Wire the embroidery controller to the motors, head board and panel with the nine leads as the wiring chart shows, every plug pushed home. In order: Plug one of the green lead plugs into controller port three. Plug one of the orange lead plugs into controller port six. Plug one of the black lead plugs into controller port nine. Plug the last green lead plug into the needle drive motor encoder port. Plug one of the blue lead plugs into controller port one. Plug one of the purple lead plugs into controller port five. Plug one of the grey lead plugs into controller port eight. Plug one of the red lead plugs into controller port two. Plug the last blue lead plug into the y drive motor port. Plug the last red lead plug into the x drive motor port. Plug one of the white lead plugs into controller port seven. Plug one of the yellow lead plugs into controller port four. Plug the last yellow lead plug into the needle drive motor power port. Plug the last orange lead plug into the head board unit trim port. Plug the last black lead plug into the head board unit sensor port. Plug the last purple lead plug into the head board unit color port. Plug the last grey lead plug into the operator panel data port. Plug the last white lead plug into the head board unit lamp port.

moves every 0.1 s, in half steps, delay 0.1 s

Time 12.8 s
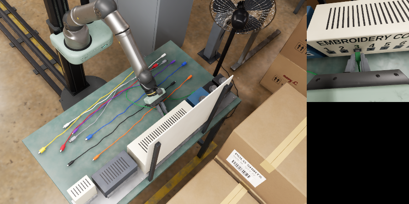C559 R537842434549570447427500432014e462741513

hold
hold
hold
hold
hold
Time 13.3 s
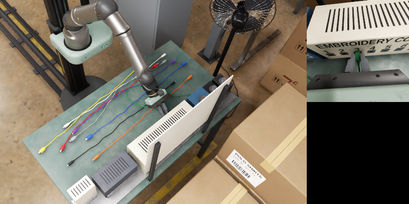C559 R538842434549570448427500432014e462741513

hold
R504500495
R503500499499500497510
R500500500498500499509
R500500500498500499500
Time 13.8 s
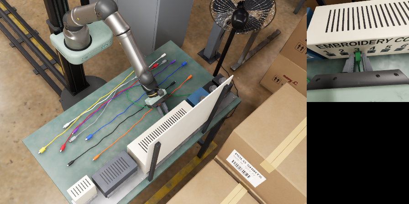C559 R538841433549569447427500432024e462741513

hold
R497496501
R492480510
R484464520500498500500
R487460529500484500500
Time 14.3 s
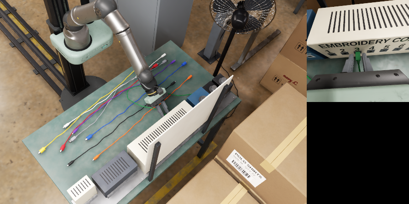C559 R537839435550569447427500432023e461740514

R497466537502468501497
R515474550501456503500
R536482569501448503500
R548488577502446501500
R549492580502446501500
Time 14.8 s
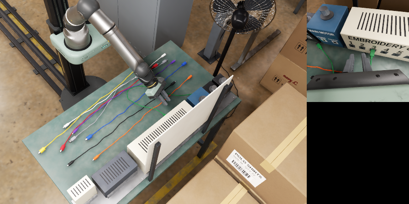C559 R541831450564570468456499410020e443734506

R552496583501446503500
R554498584501446503500
R554500584502446501500
R554502584502446501500
R552506583501446503500
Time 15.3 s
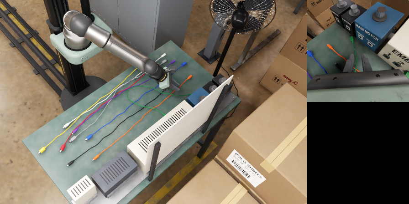C559 R557831475569572507511499401020e437748488

R552508585501446503500
R552510583499448502500
R549514580499448502500
R544520572499452502500
R536528558499458502500
